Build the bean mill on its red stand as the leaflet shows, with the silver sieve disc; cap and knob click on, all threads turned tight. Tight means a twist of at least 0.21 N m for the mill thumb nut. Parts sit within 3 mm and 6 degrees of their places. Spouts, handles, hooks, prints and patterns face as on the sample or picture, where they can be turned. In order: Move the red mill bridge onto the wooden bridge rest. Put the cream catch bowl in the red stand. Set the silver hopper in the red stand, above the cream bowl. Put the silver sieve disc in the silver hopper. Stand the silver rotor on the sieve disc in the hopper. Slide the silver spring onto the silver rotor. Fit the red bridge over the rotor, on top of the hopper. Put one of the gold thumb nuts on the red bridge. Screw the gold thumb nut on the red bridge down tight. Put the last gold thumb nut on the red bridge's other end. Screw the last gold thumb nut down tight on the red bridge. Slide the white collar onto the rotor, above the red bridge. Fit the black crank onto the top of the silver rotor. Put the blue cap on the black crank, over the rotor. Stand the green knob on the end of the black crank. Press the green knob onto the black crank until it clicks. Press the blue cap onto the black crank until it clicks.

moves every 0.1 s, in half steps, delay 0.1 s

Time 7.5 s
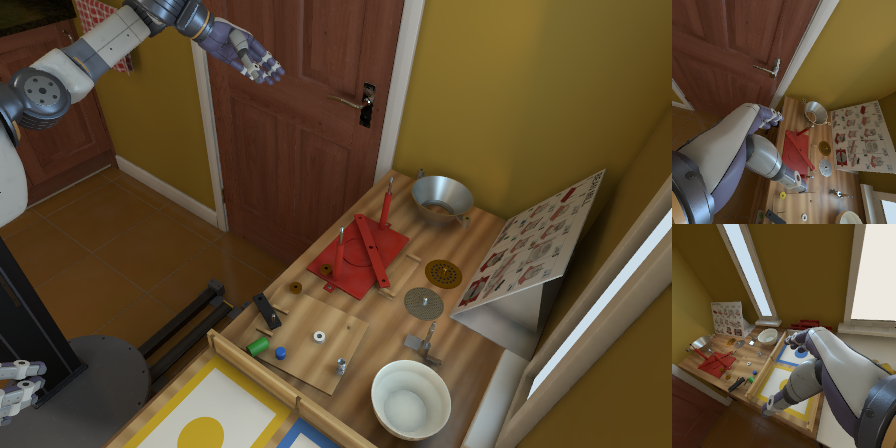C543 R413613316539563568589496454096t515488623i521606624m504606625r487607622l472604602e315643278 L472598460571559463478469408096t515512623i521394624m504394625r487393622l472396602e399593523

hold
B500503498
B500513495
B500526489
B500539483
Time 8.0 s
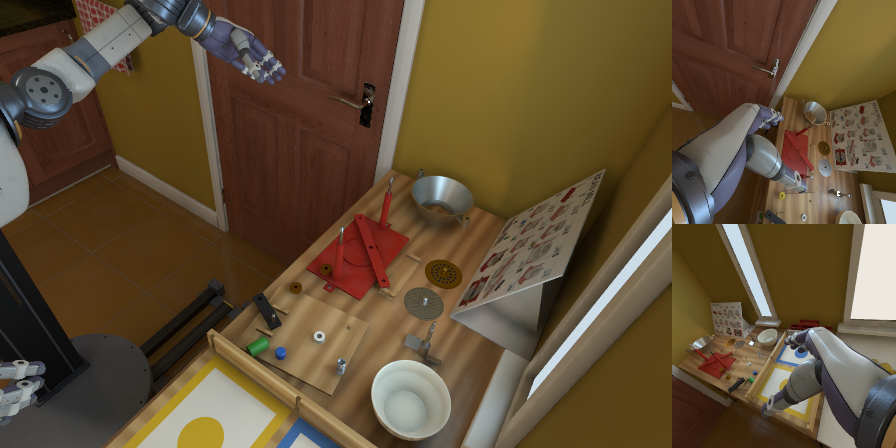C543 R413613316539562568588495453096t515488623i521606624m504606625r487607622l472604602e315643279 L474597460571559462477469408096t515512623i521394624m504394625r487393622l472396602e401593523

B499549478
B498558475
B497564473
B496567471
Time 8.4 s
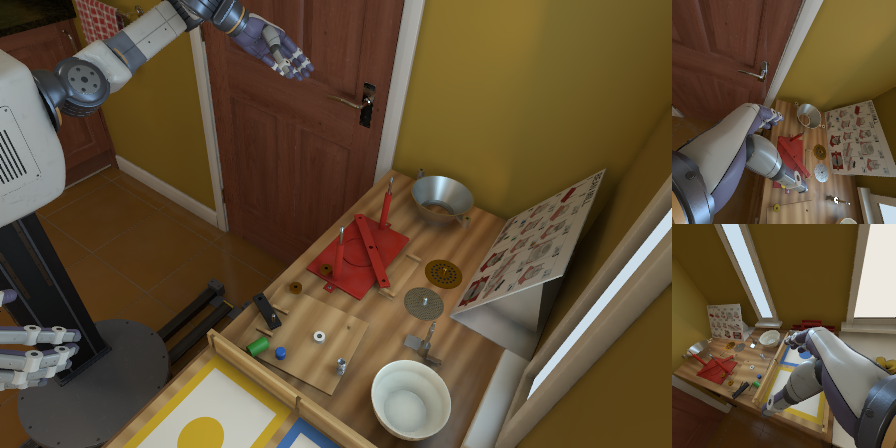C543 R419613329544562565585495447096t515488623i521606624m504606625r487607622l472604602e318643295 L489598469568559458471469410096t515512623i521394624m504394625r487393622l472396602e417593534

B495566471
B493564471
B492559474
B493550478
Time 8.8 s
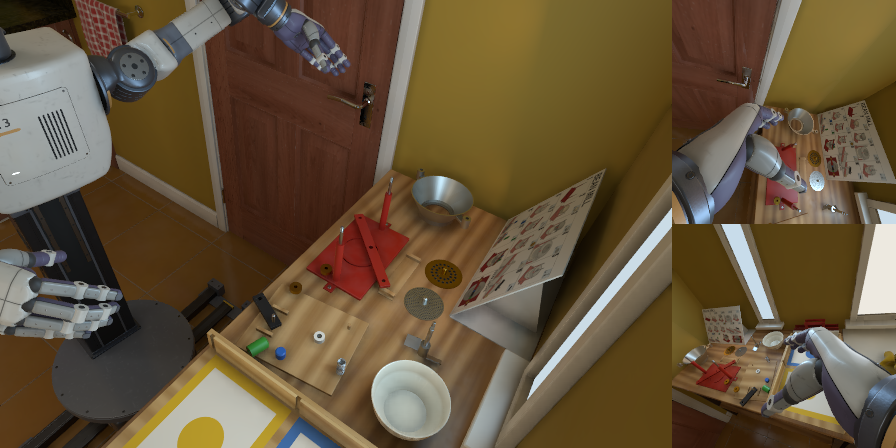C543 R426613344549563561580496440096t515488623i521606624m504606625r487607622l472604602e322643319 L507598478564559452464468412096t515512623i521394624m504394625r487393622l472396602e442593549

B493541482
B495529487
B497516492
hold
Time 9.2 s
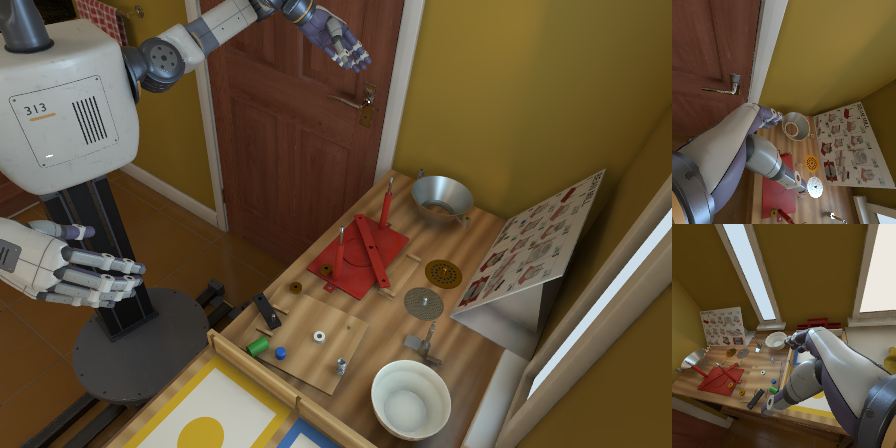C543 R430613354552563558577495436096t515488623i521606624m504606625r487607622l472604602e326643337 L518598484562559449459468414096t515512623i521394624m504394625r487393622l472396602e458593559

hold
hold
hold
hold
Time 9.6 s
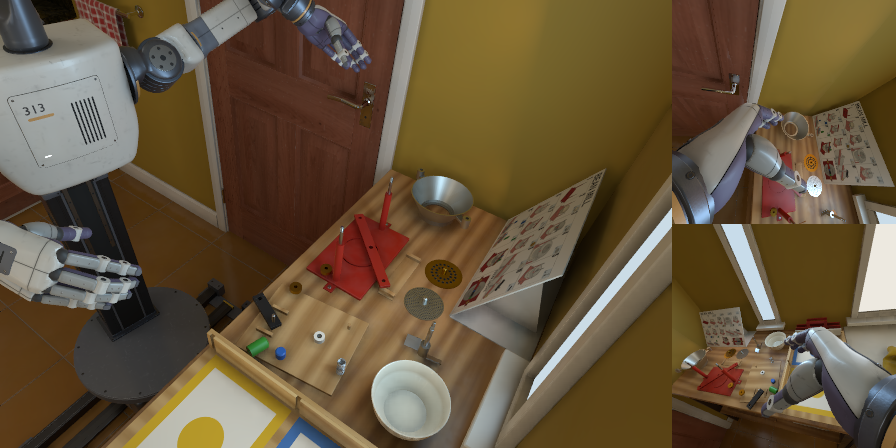C543 R429613353552562558577495436096t515488623i521606624m504606625r487607622l472604602e325643337 L516598482562559449459469414096t515512623i521394624m504394625r487393622l472396602e458593559

hold
hold
hold
hold
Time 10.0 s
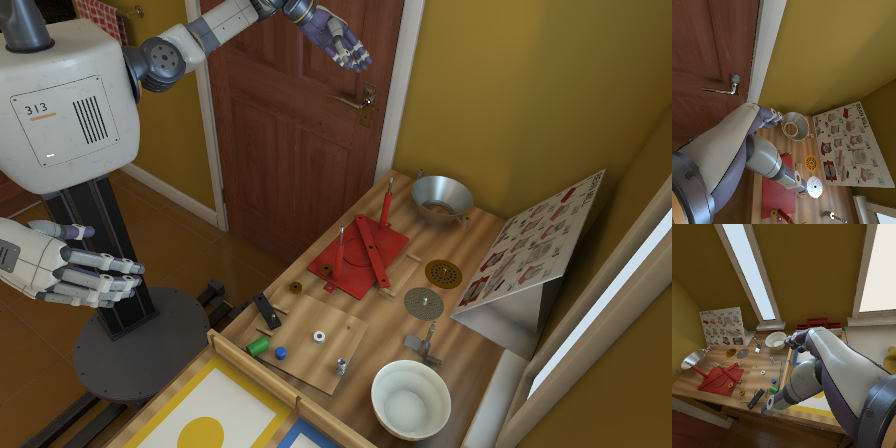C543 R430613354552563558577496436096t515488623i521606624m504606625r487607622l472604602e325643337 L517598483562559449459469414096t515512623i521394624m504394625r487393622l472396602e458593559

hold
hold
Li499500500m500505500r500501500
Li497500500m500529496r500518501l500505503
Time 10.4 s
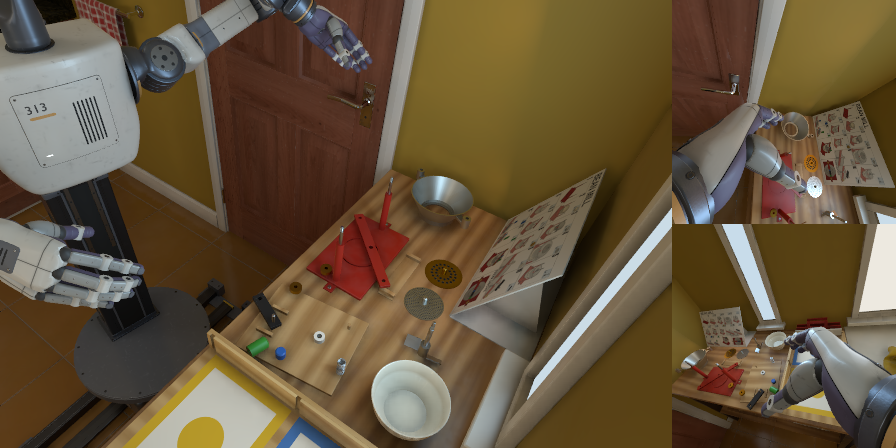C543 R430613353552563558577496436096t515488623i521606624m504606625r487607622l472604602e325643337 L517598483562559449459469414096t515512623i521394624m504394625r487393622l472396602e458593559

Li496500500m501553477r501548490l503533506
Li495500500m502552460r502562461l507560489
Lm502530456r502543450l507556460
Lm501510472l502528455
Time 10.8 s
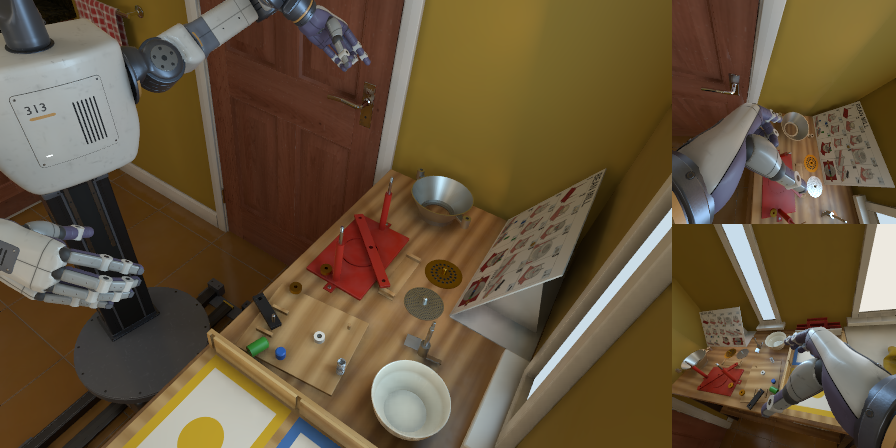C543 R430613353552563558577496436096t515488623i521606624m504606625r487607622l472604602e325643337 L517598483562559449459469414074t515512623i516395624m505452594r489454597l477446601e458593559

Lm500501489r501502481
Lm500501497l501500492
Lr500500495l501500496
Lr500500498l501500498
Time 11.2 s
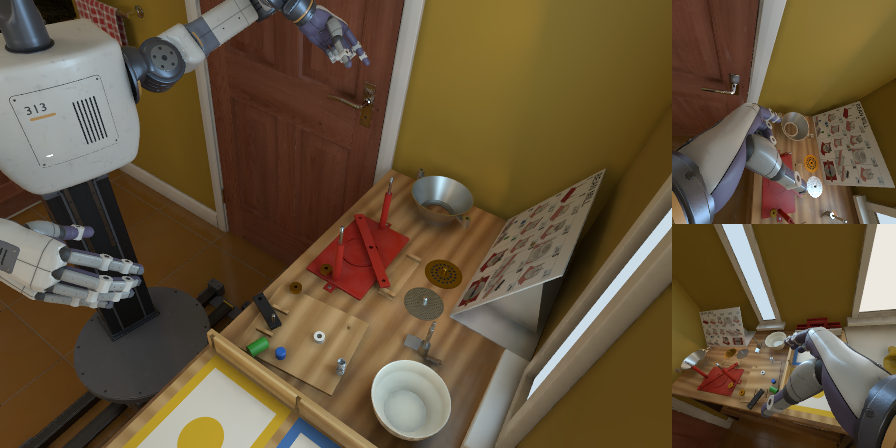C543 R430613353552563558577496436096t515488623i521606624m504606625r487607622l472604602e325643337 L517598483562559449459469414072t515512623i515395624m506457575r490460567l479461561e458593559

L501502496500502500500l500499497
L506510487504508501500l500500499
L511524472508516500500e523522488
L516540455512526502500e536538480
L521556439516534501500e546554472
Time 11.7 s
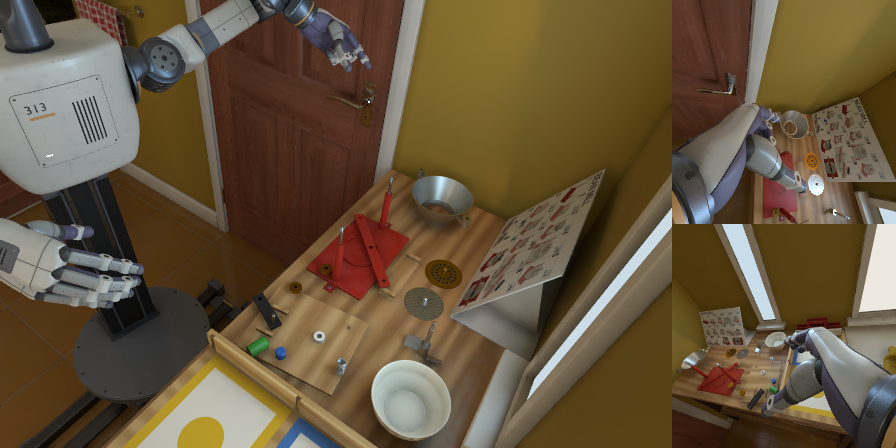C543 R429613353552563558577495436096t515488623i521606624m504606625r487607622l472604602e325643337 L518600481559561447455471416072t515512623i515395624m506457575r490460566l479461560e460594558

L521570431520542502500e547566469
L519582426521546500500e547582464
L513594424521550500500e542596461
L510604428521548500500e530608463
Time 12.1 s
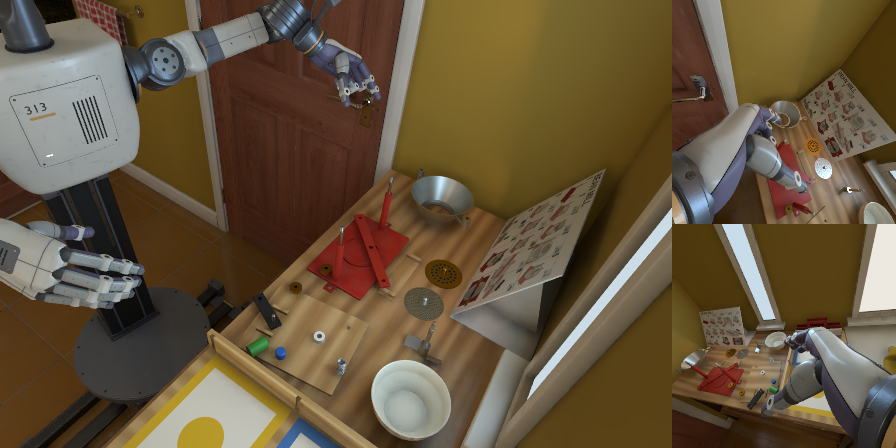C543 R430614353552563558577496436096t515488623i521606624m504606625r487607622l472604602e325643337 L521614467543569441433480428072t515512623i515395624m506457575r490460566l479461560e469607552

L505612437521548498500e518620464
L499614449521544498500e501622471
L493614462520540496500e487622473
L491608476518534495500e473616479
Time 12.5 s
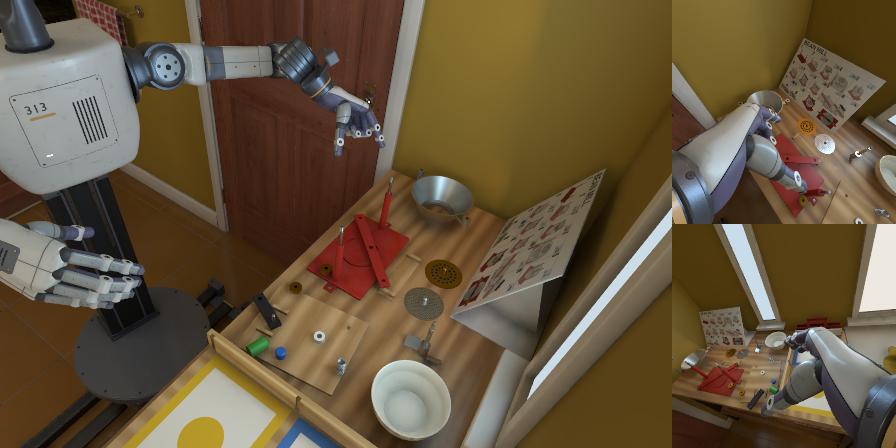C543 R430614353552563558577496436096t515488623i521606624m504606625r487607622l472604602e325643337 L521639453521579442411491455072t515512623i515395624m506457575r490460566l479461560e472636543

L490602486516528497500e462606486
L487592496516522497500e457592489
L489576503514516496500e458572493
L488560505511512497500e462556494
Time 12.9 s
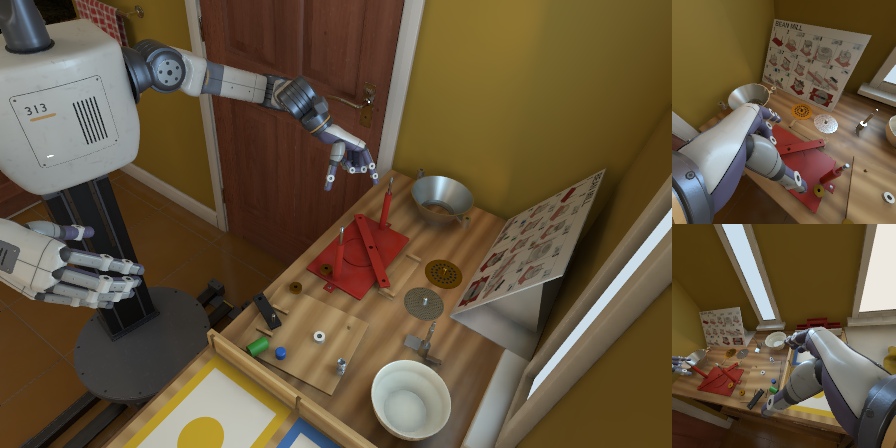C543 R430613353552563558577496436096t515488623i521606624m504606625r487607622l472604602e326643337 L519657451514584447405497470072t515512623i515395624m506457575r490460566l479461560e466652541

L492538506507508498500e473536498
L495522503e485520500
L499508502e496506501
Le499500497
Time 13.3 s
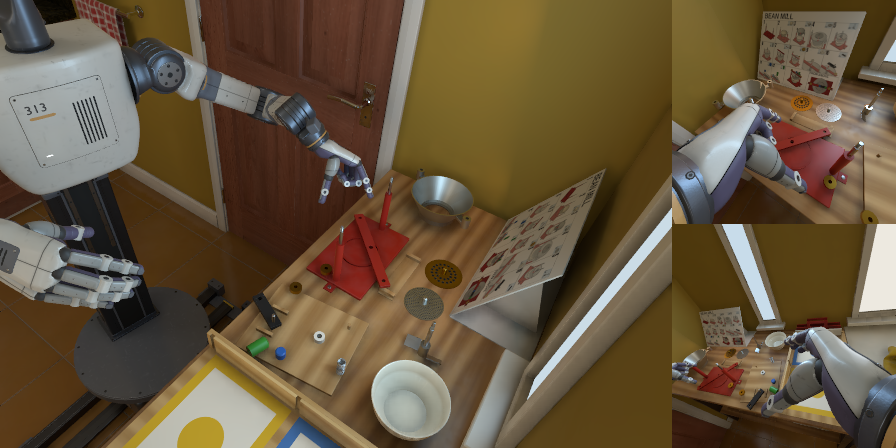C543 R430614353552563558577496436096t515488623i521606624m504606625r487607622l472604602e325643337 L517666452512586451403500476072t515512623i515395624m506457575r490460566l479461560e460660541

hold
hold
hold
hold
L511514497510500503500t500498501i500504501
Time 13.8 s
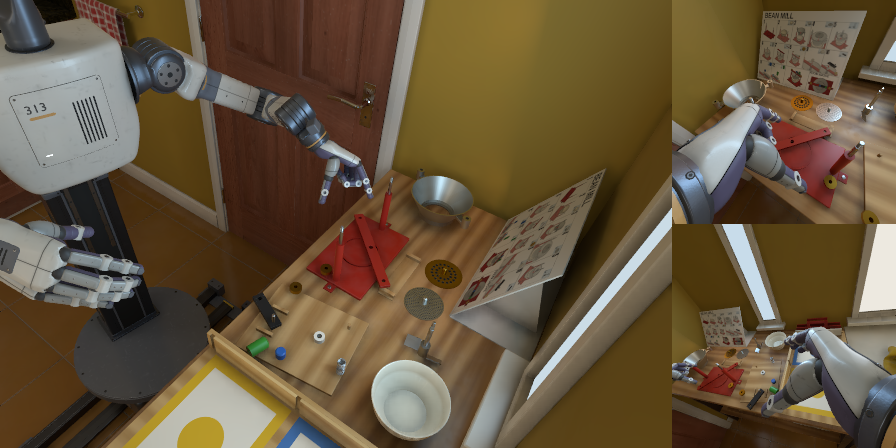C543 R430613353552563558577496436096t515488623i521606624m504606625r487607622l472604602e325643337 L517666452512586451403500476072t515512623i515395624m506457575r490460566l479461560e460660541

L522528496518500503500t500488502i500517499
L529536494522502505500t500488501i500517497
L531538495522502505500t500487501i500514491
L529536494522502505500i501513484
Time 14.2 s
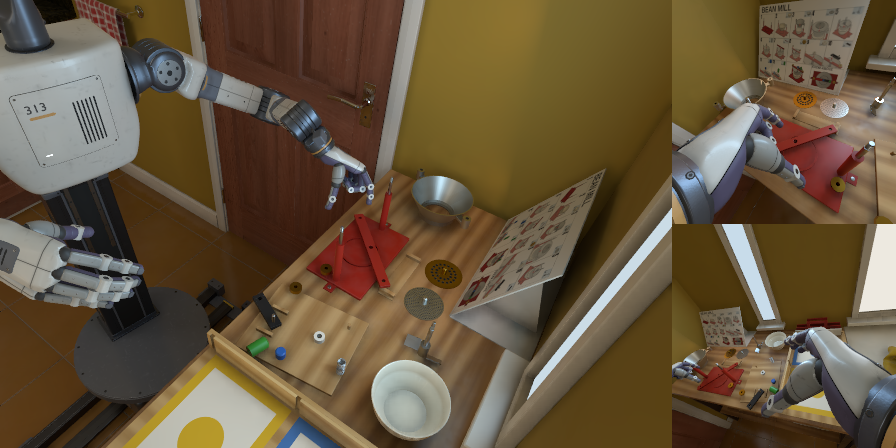C543 R430613353552563558577496436096t515488623i521606624m504606625r487607622l472604602e325643337 L521672452509592461403500477053t515502625i515412622m506457575r490460566l479461560e465658537

L529536494520500504500i501511487
L528538492519500506500t500500497i501509493
L530538492521502507500t500496493i500502499
L530538492522502505500t500490485i500502500
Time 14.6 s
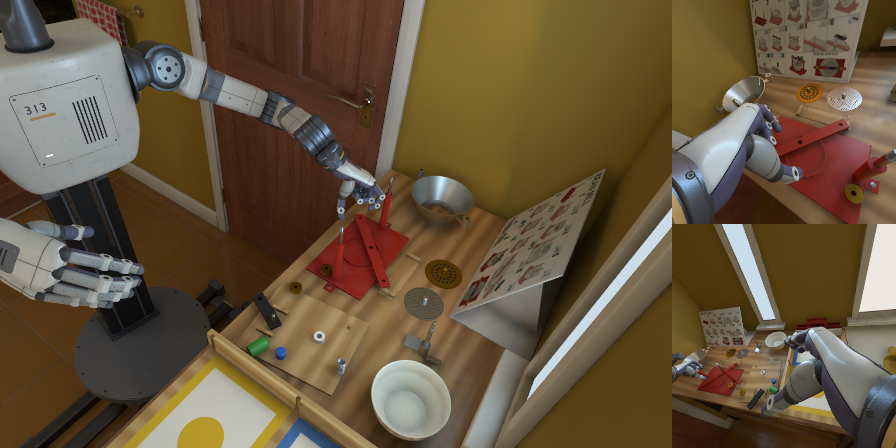C543 R430613353552563558577495436096t515488623i521606624m504606625r487607622l472604602e325643337 L526679451506596473403500477040t515496625i516425608m506457574r490460566l479461560e468658532

L529536494522502505500t500489484
L529538494522500505500t500490488
L529538494520500504500t500499501i501504499
L525542493520500504500t500491501i502512496m500500498r500499498l500500498
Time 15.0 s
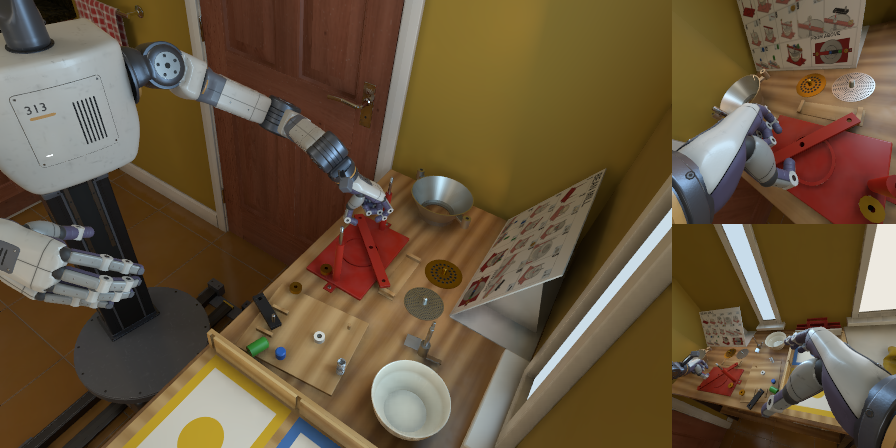C543 R430613353552563558577496436096t515488623i521606624m504606625r487607622l472604602e325643337 L532687450502599488402500478026t516483608i516427608m506457575r490460566l479461560e472659524

L522544496518502503500t501497498i501503499m500500499r500499500l500500499
L516542497t501486492i501508497m500500498r500500498l500500498
L509536499504500501500t502480489i502513493m500500497r500500497l501500497
L502526501502500501500t500503500i499493502m500500501r500500501l501500501
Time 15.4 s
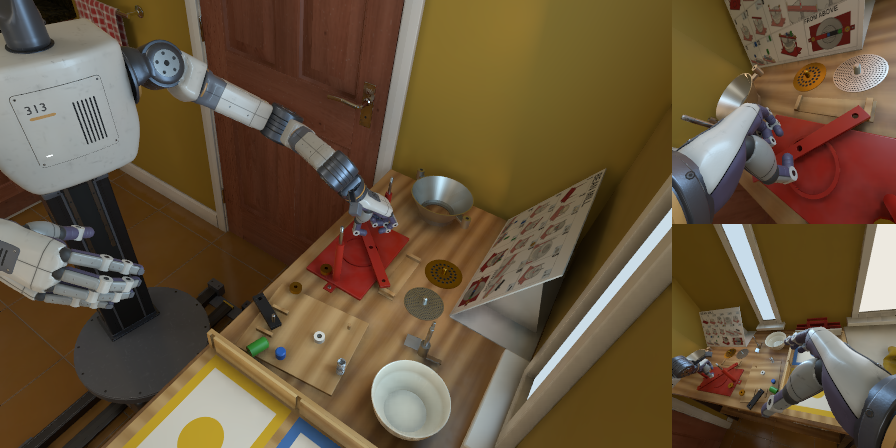C543 R430613353552563558577496436096t515488623i521606624m504606625r487607622l472604602e325643337 L537695450500600499402500479015t516476606i518434606m506457573r490459565l478461559e473661518

L500514500
L500504500r500500502l500500502
Lr500500501l500500501
hold
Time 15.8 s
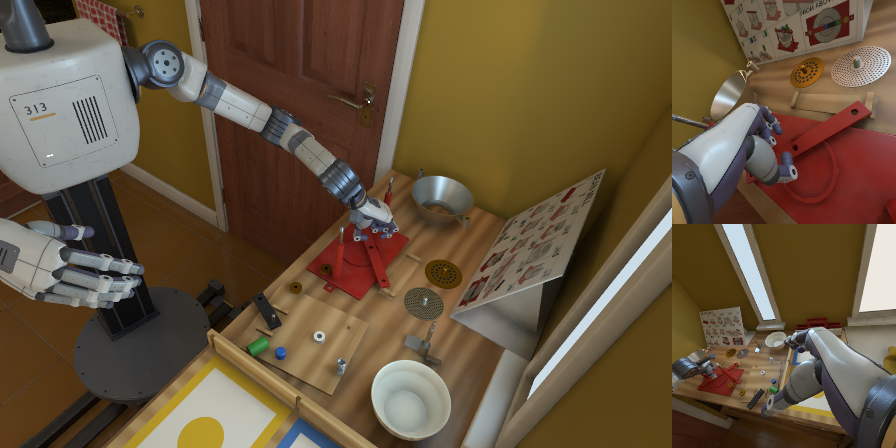C543 R430613353552563558577496436096t515488623i521606624m504606625r487607622l472604602e325643337 L537699450499600500402500479019t516477606i517428607m506457574r490460566l479461559e472662517

hold
L499516497
L495530494
L495540494501498498500
L499534497t500496500i500504500
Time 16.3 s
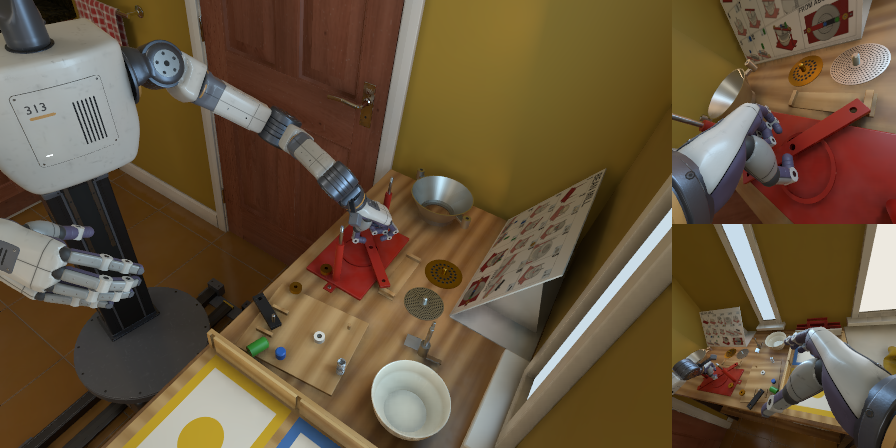C543 R430613353552563558577496436096t515488623i521606624m504606625r487607622l472604602e325643337 L536702449500600500402500479021t516478606i517428608m506457574r490460566l479461560e472663517

L498530499500500500500t500498499i500502499r500500499l500500499
L500520500t500497500i500503500r500501500l500499500e499500504
L500512500t500499500i500502500r500500499l500500499
Lr500500501l500500501
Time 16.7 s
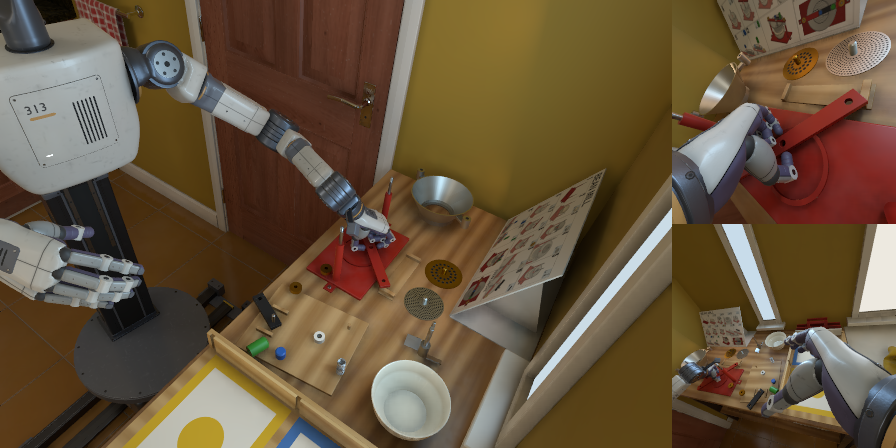C543 R430613353552563558577496436096t515488623i521606624m504606625r487607622l472604602e325643337 L536708449500600500402500479017t516476606i517431607m506457574r490460566l479461559e471665517

Lt500499500i500502500r500500499l501500500
Lt501496499i501504499m500500497r500500497l500500498
Lt501494498i501506498l501500497
Lt501494498i501506498m500500497r500500497
Lt501495499i501505499m500500497r500500497l501499497
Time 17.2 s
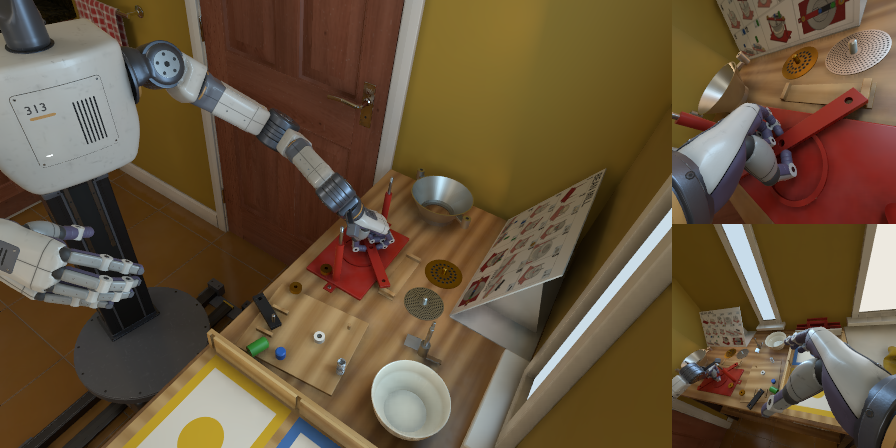C543 R430613353552563558577496436096t515488623i521606624m504606625r487607622l472604602e325643337 L536708449500600500402500479012t517472605i518434606m506457571r490460563l479461557e471665517

Li501506499m500500497r500500497
Lt501494499m500500497r500500497l500500498
Lt500494498i500507498m500500497r500500497l500500498
Lt500493498i501507498m500500497l500500498
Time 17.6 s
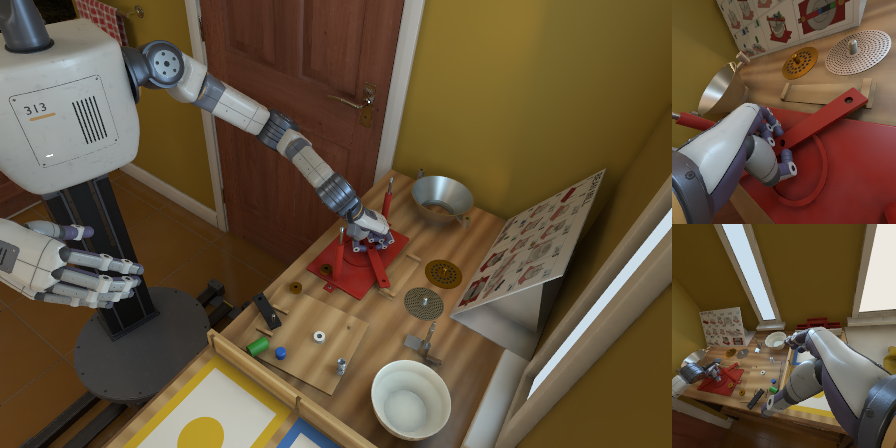C543 R430613353552563558577495436096t515488623i521606624m504606625r487607622l472604602e325643337 L536708449500600500402500479011t517472606i518435607m506457568r490460560l479460554e471665517

hold
L500500500m500499497r500499498l500499498
L500492500
L501478496
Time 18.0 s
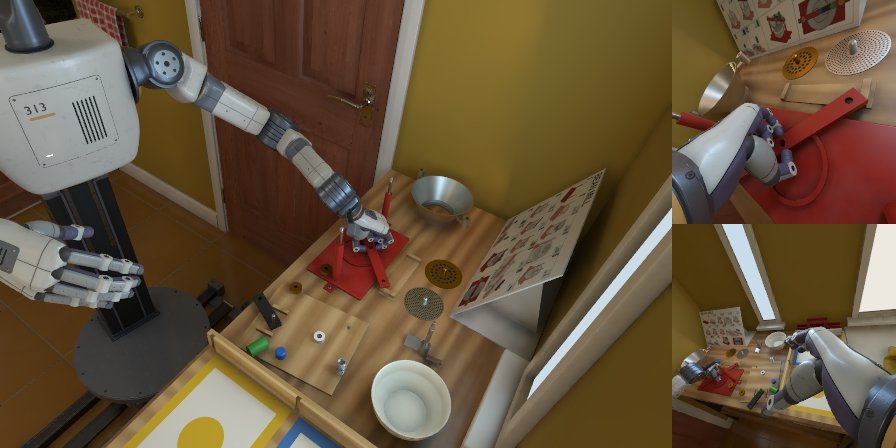C543 R430613353552563558577496436096t515488623i521606624m504606625r487607622l472604602e325643337 L536708449500600500402500479011t517472607i518435607m506456564r491460557l479459552e471665516

L506456481500506500500m500499499r499498499l500499499
L510442461500514500500
L517442432500524500500
L524454417500532500500
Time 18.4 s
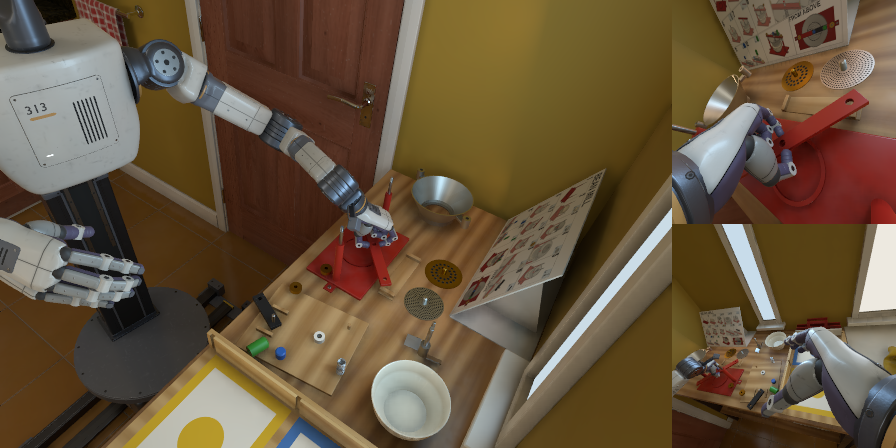C543 R430613354552563558577496436096t515488623i521606624m504606625r487607622l472604602e325643337 L537699444500600500401500485012t517472607i518435608m506455563r490458556l478458551e473663514

L531470428500536500500
L538482451499538497500
L543490476498540499500
L547496491498542499500
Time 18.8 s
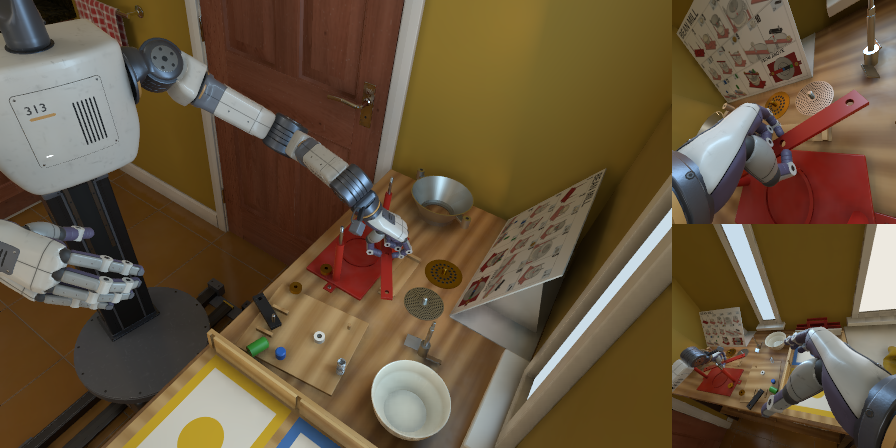C543 R430613353552563558577496436096t515488623i521606624m504606625r487607622l472604602e325643337 L545694430500600500401500514012t517472607i518435608m506455563r490458556l478458551e477659504

L549500498500540500500
L544504499498540499500
L535516501498540499500
L524530505499538497500
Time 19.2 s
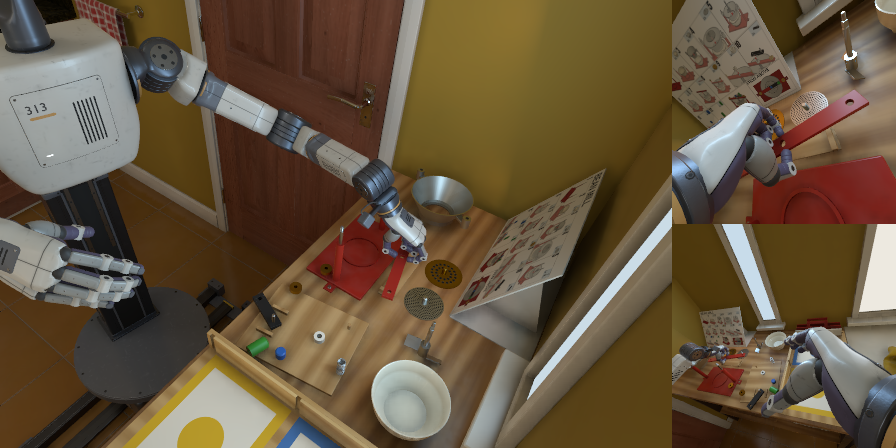C543 R430613353552563558577496436096t515488623i521606624m504606625r487607622l472604602e325643337 L553694429500600500408500538012t517472607i518435608m506455563r490458556l478458551e479656504

L513544506501530498500
L505546506500520500500
L501534503500510500500
L499518502500504500500
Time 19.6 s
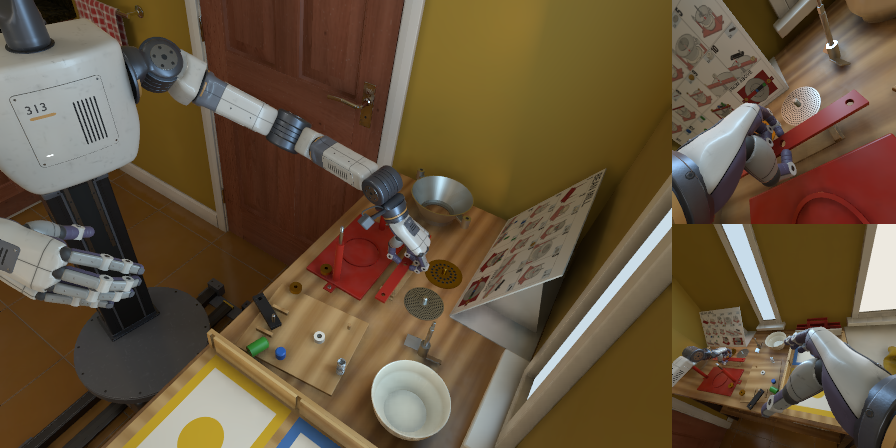C543 R430613353552563558577496436096t515488623i521606624m504606625r487607622l472604602e325643337 L556702431500600500417500555012t517472607i518435608m506455563r490458556l478458551e479657504

L500506500
hold
hold
hold
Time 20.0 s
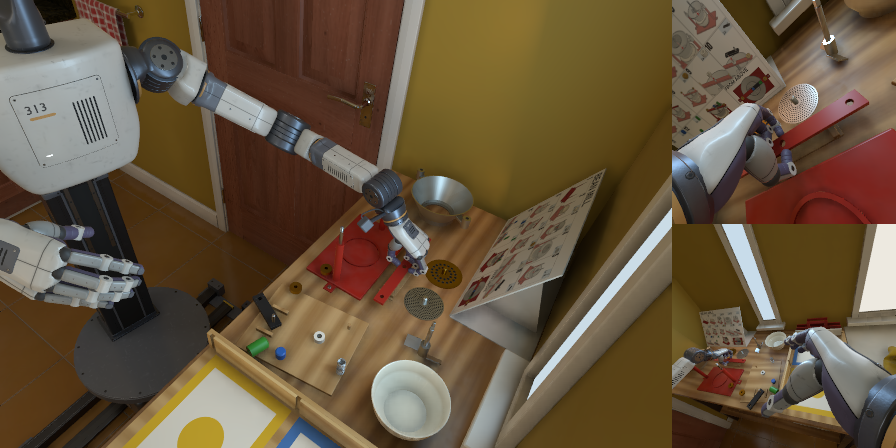C543 R430613353552563558577496436096t515488623i521606624m504606625r487607622l472604602e325643337 L556704431500600500417500556012t517472607i518435608m506455563r490458556l478458551e479657504

L498508499496502499500
L498516499492502498500
L497518501494500498500
L499512502
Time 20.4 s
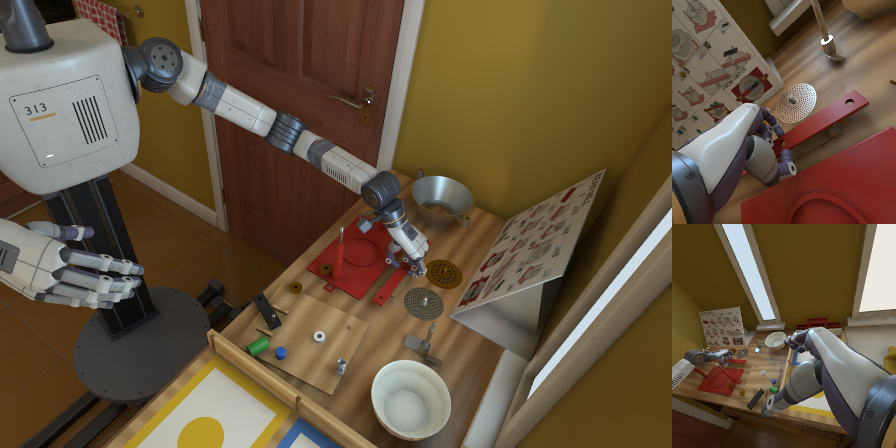C543 R430613353552563558577496436096t515488623i521606624m504606625r487607622l472604602e325643337 L556706430501600497418502557012t517472607i518435608m506455563r490458556l478458551e478658505

L500508500
hold
hold
hold
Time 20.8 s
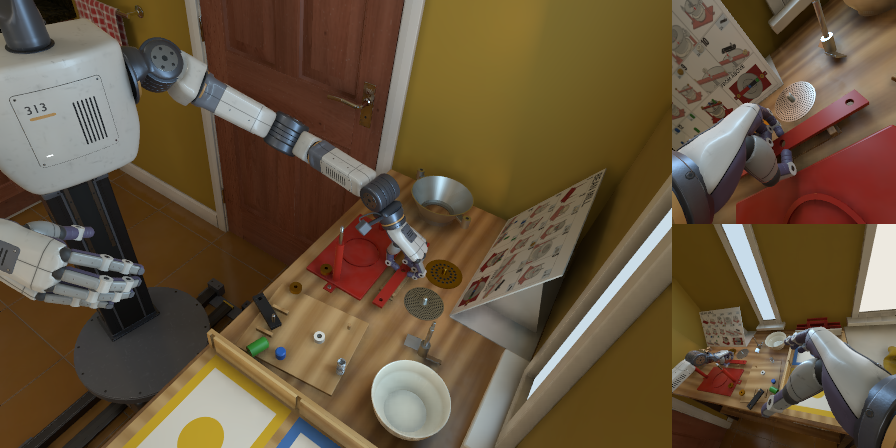C543 R430613353552563558577496436096t515488623i521606624m504606625r487607622l472604602e325643337 L556708430501600497417503556012t517472607i518435608m506455563r490458556l478458551e477659505

Lt501495498i501505498
L500496500t500498499i500502499
Lt500501500i500499500
Lt499504500i499497500
Lt499506501i499495500
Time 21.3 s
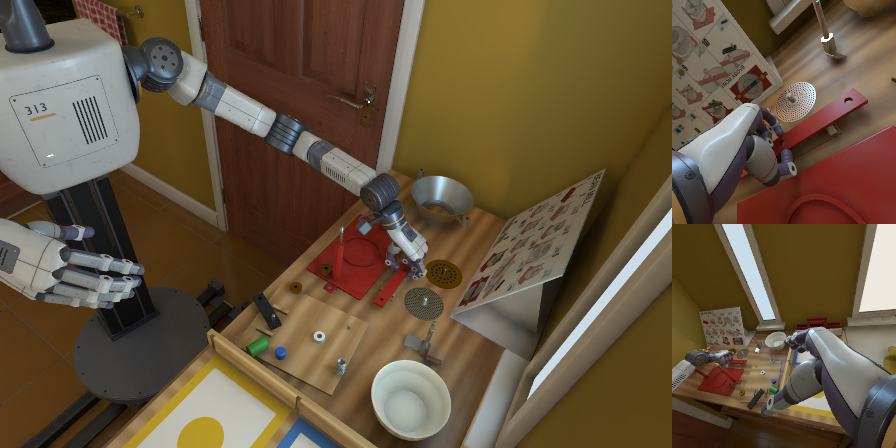C543 R430613353552563558577496436096t515488623i521606624m504606625r487607622l472604602e325643337 L556707430501600497417503556013t517473607i518434608m506455563r490458556l478458551e477659505

Lt499504500i499495500m500501505r500500503l500502504
Lm500501506r500501504l500501503
L500492500t500500499i500499500m500500506r500502507l501502506
L500478500m500500506r500500504l501500503e508486509
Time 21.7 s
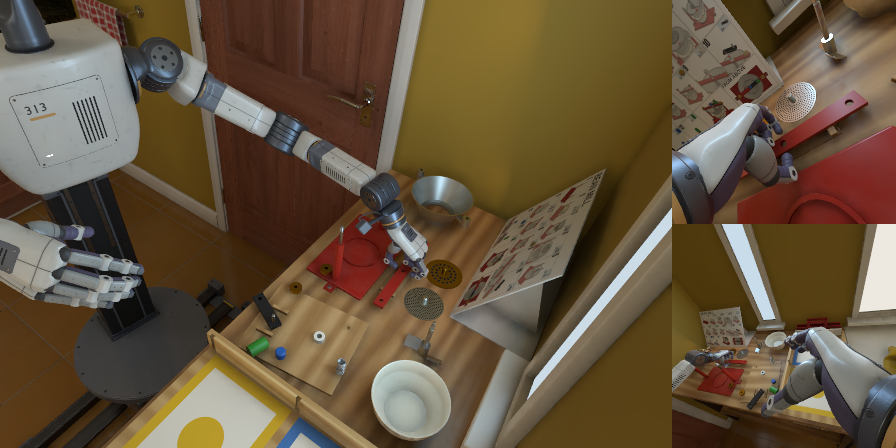C543 R430613353552563558577496436096t515488623i521606624m504606625r487607622l472604602e325643337 L556707430501600497417503556020t516477607i517429608m506456568r490459559l478460554e477659505

L500464500m500500505r500500504l500500503e510482509
L499458502m500501504r500500502l500500502
L498466499r500500502
L500478500r500500502
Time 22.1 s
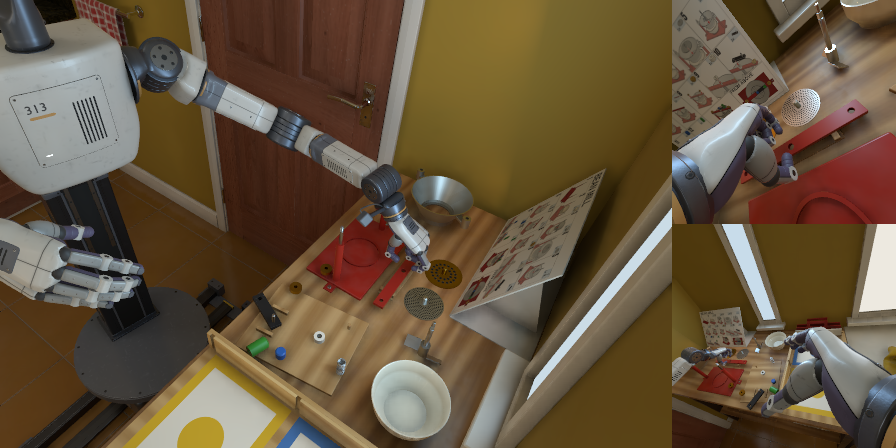C543 R430613353552563558577496436096t515488623i521606624m504606625r487607622l472604602e325643337 L556700431501600497417503556020t516477606i517429608m506456574r490459564l478460558e479656506

Ll501500501
Lr500501501
L500500500
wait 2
Lt501500501i500499502m500500501
Lt501505508i500492510m499499511
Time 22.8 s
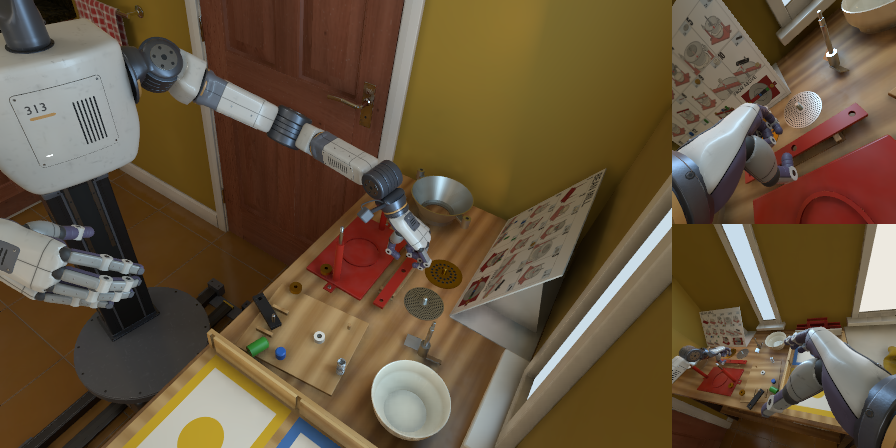C543 R430613353552563558577496436096t515488623i521606624m504606625r487607622l472604602e325643337 L556698430501600497417503556020t516477606i517429608m506457574r490460566l479460559e479655507

Lt501517516i501479516m499488532
Lt501528516i504471513m499458547
Lt499527508i506477505m501446538
Lt498518500i504492500m501452516
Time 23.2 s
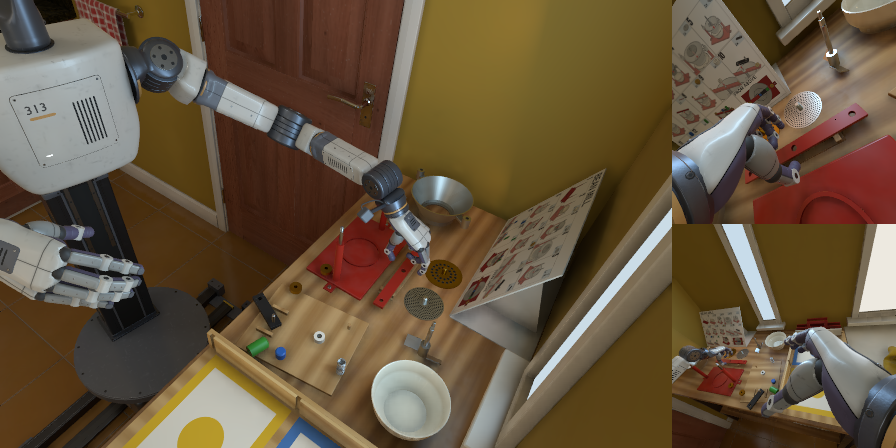C543 R430613353552563558577496436096t515488623i521606624m504606625r487607622l472604602e325643337 L556698430501600497417503556054t518494623i518406625m505444609r490460566l479460559e479655507

Lt498508498i503497499m501473502
Li502497499
hold
L493496487498500499500t499489501i501510500m500511500
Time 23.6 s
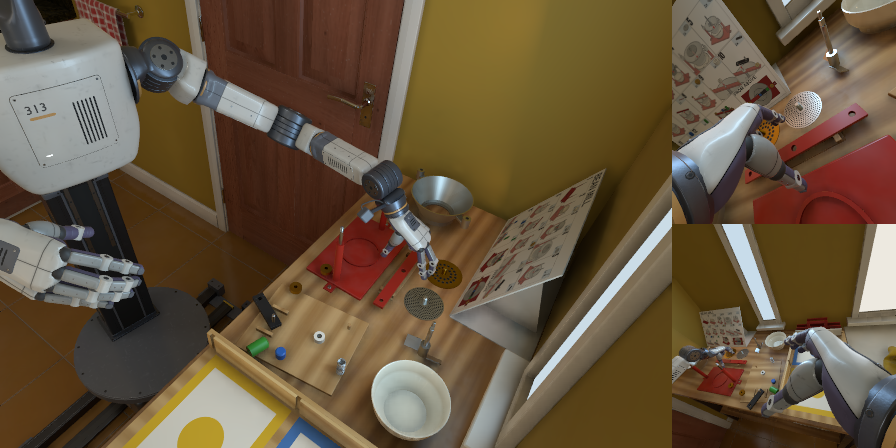C543 R430613353552563558577496436096t515488623i521606624m504606625r487607622l472604602e325643337 L556698430501600497417503556096t516512623i523398626m506395626r490460566l479460559e479655506

L486492464497500497500
L476490442495500494500t500486501i500510500m500511500
L471488430496500492500t500488500i500509499m500511499
L471486430496500492500t500488500i500510500m500511500
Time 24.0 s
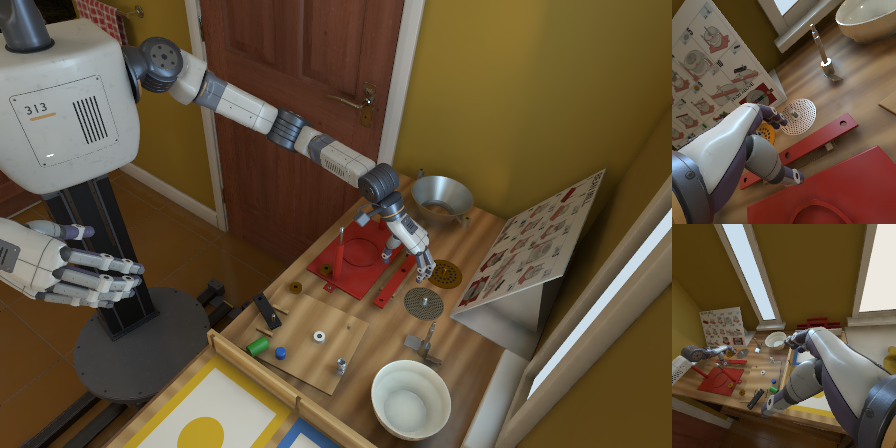C543 R430613354552563558577496436096t515488623i521606624m504606625r487607622l472604602e325643337 L553697424503600495417505556078t515500624i524408626m506405626r490460566l479460559e479657504

L471486430496500492500t500488500i500511500m500512500
L471486430494500492500t500489500i500512500m500512500
L471486430495500490500t500490500i500512500m500512500
L472486428495500490500t500491500i500512500m500512500
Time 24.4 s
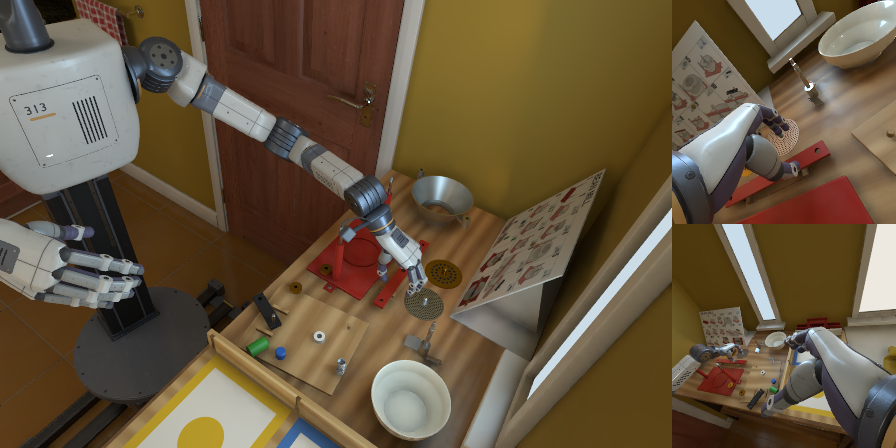C543 R430613353552563558577496436096t515488623i521606624m504606625r487607622l472604602e325643337 L547694408509599491418512556046t515484625i524424626m506422625r490460566l479460559e478660495

L470488428495500490500t500491500i500506500m500505500
L470488428493500489500t500497500i500504500m500506500
L471488430493500487500t500496500
L473486431492500487500t500496499i500504499m500503499
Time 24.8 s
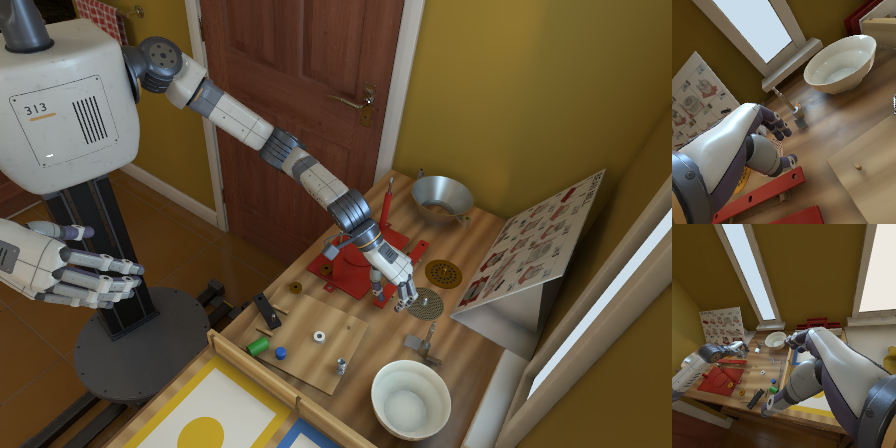C543 R430613353552563558577496436096t515488623i521606624m504606625r487607622l472604602e325643337 L541692396515598488419519555029t515475625i524432626m506431626r490460566l479460559e476662488

L471488430492500487500t501485496i499508498m500507497r500500498l500500498
L471490430492500487500t500499500i500499500m501500500r500500501l500501501
L471490430492500487500i500497501m500498501r500500501
L471488430492500485500r500500501e485504455
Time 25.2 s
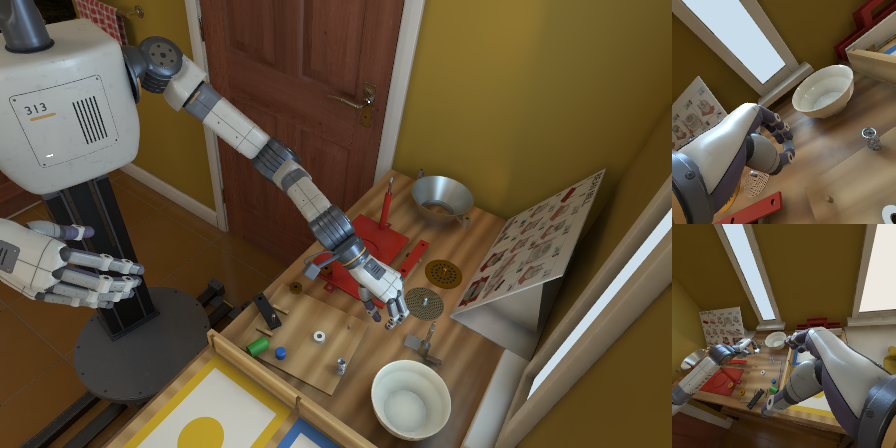C543 R430613353552563558577496436096t515488623i521606624m504606625r487607622l472604602e325643337 L536689381524595482421530554014t516466623i523438624m506437624r490460565l479461558e473664479

L469488430492500485500
L469488430490500484500
L471492432490500486500
L480504442493500487500
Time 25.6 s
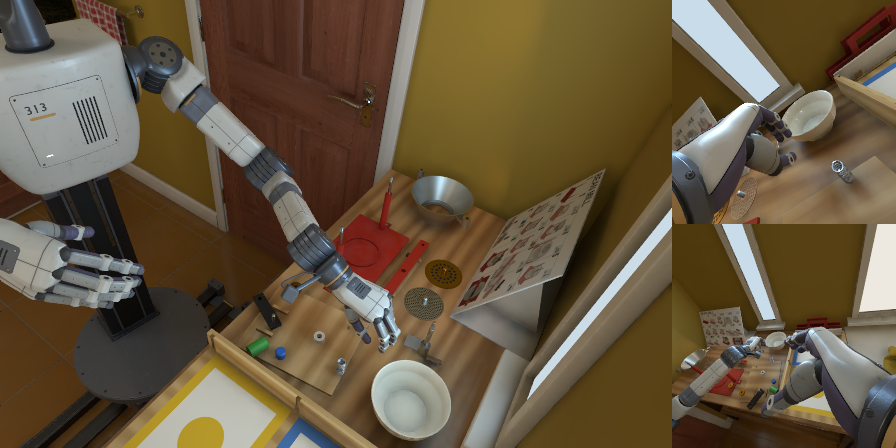C543 R430613353552563558577496436096t515488623i521606624m504606625r487607622l472604602e325643337 L530686367533591477425541552024t515472624i523434626m506433625r490460566l479461560e469665469

L494518458496500492500
L505524476
L507518490
hold
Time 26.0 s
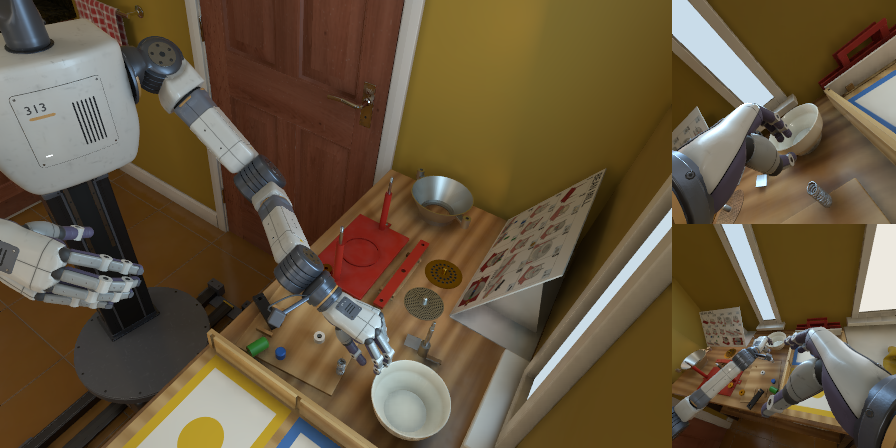C543 R430613353552563558577496436096t515488623i521606624m504606625r487607622l472604602e325643337 L528689358539588474427547550024t515472624i523434626m506433625r490460566l479461560e465666461

L501502498
hold
hold
hold
